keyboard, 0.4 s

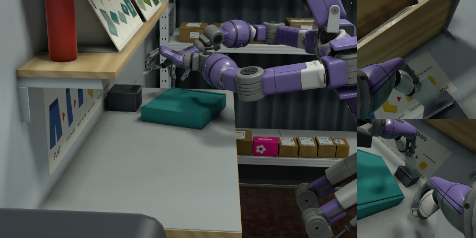R 3 567 2157, -25 97 -7, -93 -26 -25, 20, tips 15 29 124, 21 64 125, 4 64 125, -13 65 122. L -106 486 2009, -81 57 15, 56 82 -11, 0, tips 15 -42 124, 21 -52 125, 4 -52 125, -12 -46 120. Base. Camera 655, 0 33 94, 100 -1 0

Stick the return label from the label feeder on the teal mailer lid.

L> d32 f1 s13 e3
